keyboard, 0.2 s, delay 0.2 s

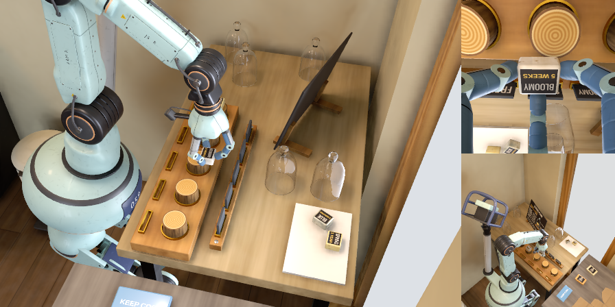R -46 903 864, 1 100 0, 66 -1 75, 35, tips 0 -28 146, 25 16 147, -16 9 144. Base. Camera 1013, 0 72 69, 100 0 0

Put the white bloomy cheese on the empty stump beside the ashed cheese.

> a4 f2 w4 x15
